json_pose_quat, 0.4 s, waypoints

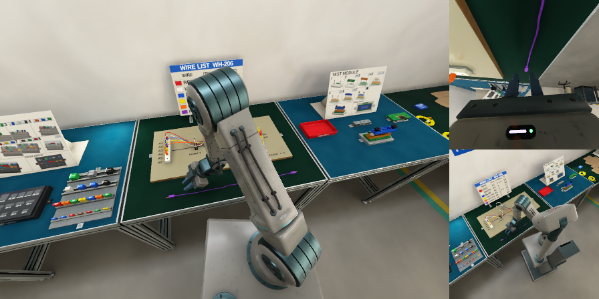R 329 339 922, -16 65 -74, -92 -36 -12, 22. Base. Camera -1 153 1605, 62 2 -78, 3 -100 0
{"arm": {"position": [0.329, 0.339, 0.922], "rotation": [0.245, -0.783, 0.508, 0.261], "gripper": 0.022}, "base": [0.000, 0.000, 0.000]}

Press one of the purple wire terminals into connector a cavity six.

{"arm": {"position": [0.313, 0.359, 0.912], "rotation": [0.265, -0.700, 0.588, 0.306]}}
